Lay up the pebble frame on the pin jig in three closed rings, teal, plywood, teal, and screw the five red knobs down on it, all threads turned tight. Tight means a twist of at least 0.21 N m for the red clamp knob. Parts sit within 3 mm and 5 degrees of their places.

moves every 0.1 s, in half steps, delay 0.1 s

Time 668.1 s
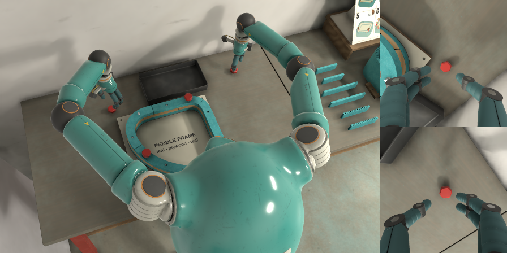C559 R562814517499600500534500594048t500467645i512532647m488532647e604746455 L433806462500600500415500553048t500533645i512468647m488468647e424727391

L496528506502474500500
R500500498500498500500 L498516502
hold
R500500500 L502500500500500500500
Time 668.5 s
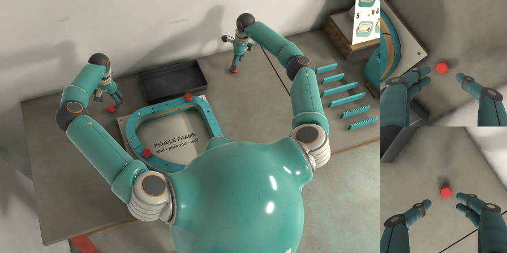C559 R562814517499600500533500594048t500467645i512532647m488532647e604746455 L432812464500600500406500533048t500533645i512468647m488468647e426731393

hold
L500500500
hold
R500504502 L500504500
R498520504 L500520500
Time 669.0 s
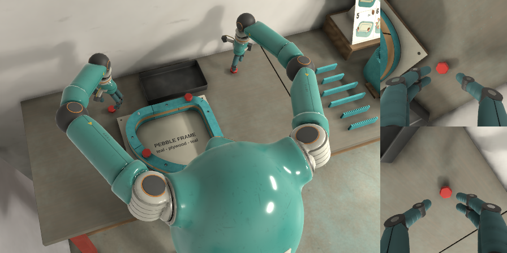C559 R562814517499600500533500594048t500467645i512532647m488532647e604746455 L432812464500600500406500533048t500533645i512468647m488468647e426731393

R494536508 L500536500
R494540508 L500540500
R496534504 L500532502
R500530502 L500528500
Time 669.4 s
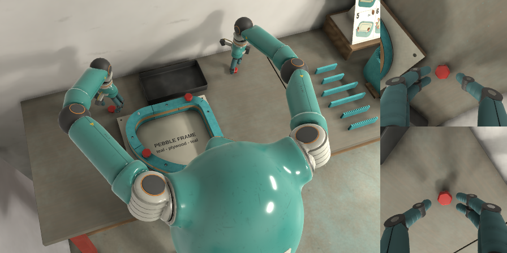C559 R561821519499600500533500594048t500467645i512532647m488532647e600750455 L432820464500600500406500533048t500533645i512468647m488468647e426735394

R500524500 L500522498
R500514500 L500514500
hold
hold
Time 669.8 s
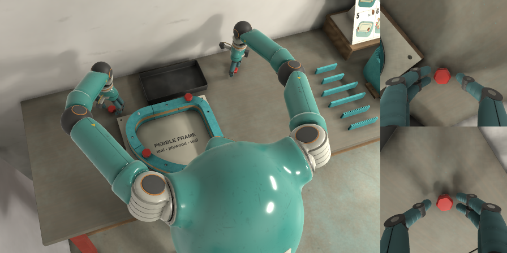C559 R560825519499600500533500594048t500467645i512532647m488532647e598752455 L432824464500600500406500533048t500533645i512468647m488468647e427738395

hold
Rt500504501i500494500m500495500 Lt500495500i500505500m500506500
hold
Rt500505500i500494500m500495500 Lt500495500i500505500m500506500
Rt500506500i500494500m500495500 Lt500495500i500505500m500506500
Rt500506500i500494500m500495500 Lt500495500i500505500m500506500
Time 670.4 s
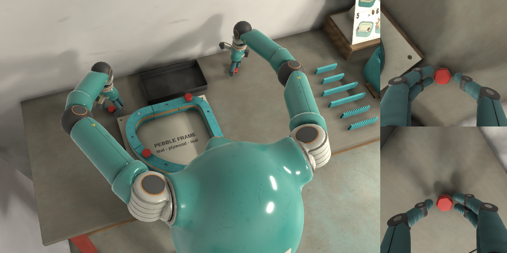C559 R560825519499600500533500594039t500471646i512527647m488528647e598752455 L432824464500600500406500533038t500528645i512472647m488473647e427738395

Rt500506500i500494500m500495500 Lt500495500i500505500m500506500
Rt500506500i500494500m500495500 Lt500495500i500505500m500506500
Rt500506500i500494500m500495500 Lt500495500i500505500m500506500
Rt500501500i500499500m500495500 Lt500501500i500505500m500501499
